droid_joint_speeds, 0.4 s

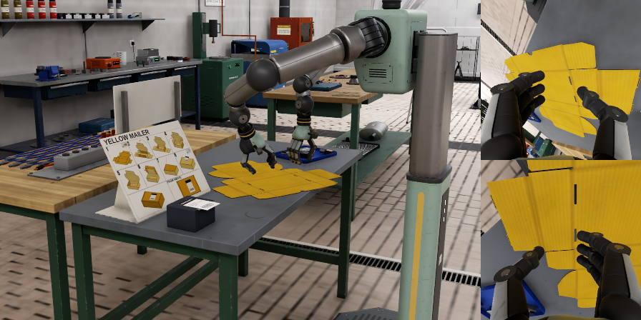R joints 84 32 -123 105 -56 -14 98, 437 -167 73, 0 0 -100, 46 89 0, 53, tips 0 -37 145, 23 34 146, 0 34 146, -23 34 146. L joints 65 51 -90 96 -60 9 -6, 457 172 116, -14 -47 -87, 70 57 -42, 52, tips 0 36 145, 23 -34 146, 0 -34 146, -23 -34 146. Torso joints 876. Base. Camera -503 2035 661, 48 -85 -24, -87 -49 0

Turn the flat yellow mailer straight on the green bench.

[0.00, 0.00, 0.00, 0.00, 0.00, 0.00, 0.00, 0.58, 0.000, 0.000, 0.000, 0.000, 0.000, 0.000, 0.000, 0.000, 0.000, 0.000, 0.000, 0.000, 0.47, -0.51, -0.51, -0.07, -0.09, -0.23, 0.93, 0.58, 0.000, 0.000, 0.000, 0.000, 0.000, 0.000, 0.000, 0.000, 0.000, 0.000, 0.000, 0.000, 0.003, 0.000, 0.000, 0.000]
